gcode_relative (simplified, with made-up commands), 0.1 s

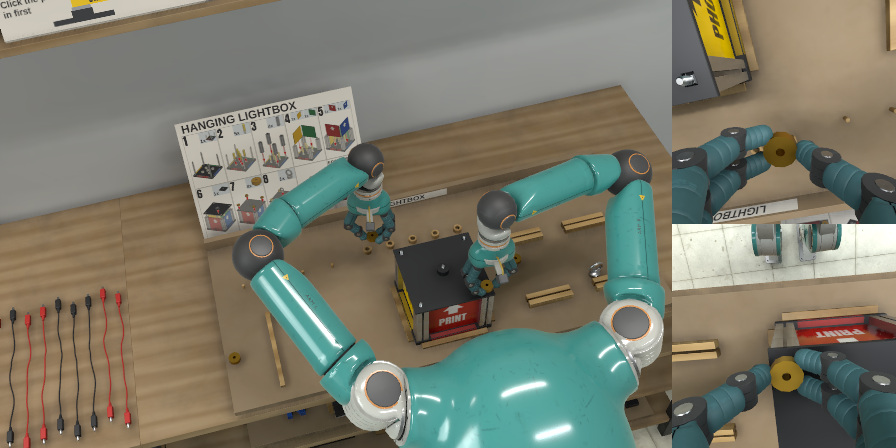R 327 -60 163, 0 0 -100, 2 100 0, 17, tips 0 -17 145, 12 16 146, -12 17 146. L 530 134 147, 1 0 -100, 25 97 0, 16, tips 0 16 145, 12 -17 146, -12 -17 146. Base. Camera -558 350 1549, 63 -8 -77, -22 -97 -8

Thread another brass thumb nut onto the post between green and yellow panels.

T1 G91 G1 X0.0 Y0.0 Z0.0 A0.0 B0.0 C0.0 S1.7
T1 M100 (middle) 0.0 2.0 0.8
T2 G91 G1 X-14.5 Y-12.5 Z11.2 A0.0 B0.0 C3.9 S0.9
